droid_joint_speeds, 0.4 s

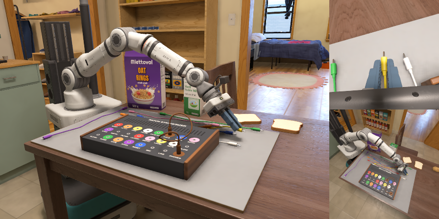R joints -16 57 61 -20 17 -153, 894 220 59, 72 11 -68, 12 -99 -3, 10. Torso joints 341. Base. Camera 1381 -498 392, -74 61 -30, 64 77 -3

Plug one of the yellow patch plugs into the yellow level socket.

[0.14, -0.57, 0.51, 0.60, 0.29, 0.11, 1.00, 0.000, 0.000, 0.000, 0.000]
